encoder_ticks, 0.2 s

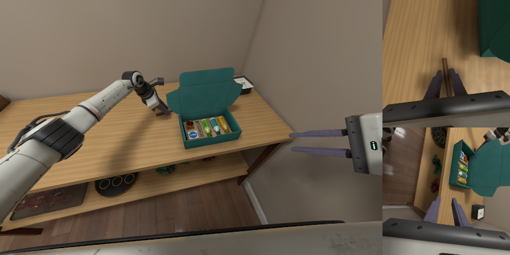R joints -29 47 53 135 -92 87 -91, 352 -361 161, 55 38 -75, 77 11 62, 34. L joints 68 14 -62 45 -109 66 -51, 688 93 21, 28 -35 -89, -93 -32 -17, 27. Torso joints 394. Base. Head -4 50. Camera 147 -5 508, 64 -5 -77, -7 -100 0
1714,2579,2655,3582,999,3033,1017,34,2823,2204,1348,2554,813,2797,1473,27,394,0,0,2048,2002,2617

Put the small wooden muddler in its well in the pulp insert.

1714,2579,2656,3582,999,3033,1017,34,2823,2205,1347,2558,810,2796,1482,10,394,0,0,2048,2001,2616
